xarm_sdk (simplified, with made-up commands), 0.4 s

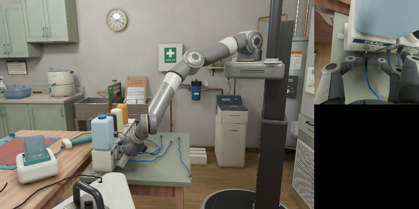R 574 539 779, 64 -17 -75, 20 -91 38, 5, tips 0 -16 158, 30 95 176, 0 12 161, -30 102 174. Camera -16 1428 1276, 40 -89 -21, -92 -40 -2
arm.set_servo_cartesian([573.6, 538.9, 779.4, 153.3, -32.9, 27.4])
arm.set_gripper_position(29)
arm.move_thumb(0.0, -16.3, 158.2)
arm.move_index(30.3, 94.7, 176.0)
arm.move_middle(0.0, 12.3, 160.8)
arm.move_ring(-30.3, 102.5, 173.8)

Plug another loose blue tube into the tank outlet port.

arm.set_servo_cartesian([575.7, 538.9, 780.0, 153.3, -33.0, 27.4])
arm.set_gripper_position(104)
arm.move_thumb(0.0, -22.8, 158.0)
arm.move_index(30.3, 106.7, 169.5)
arm.move_middle(0.0, 20.3, 160.8)
arm.move_ring(-30.3, 111.2, 168.1)
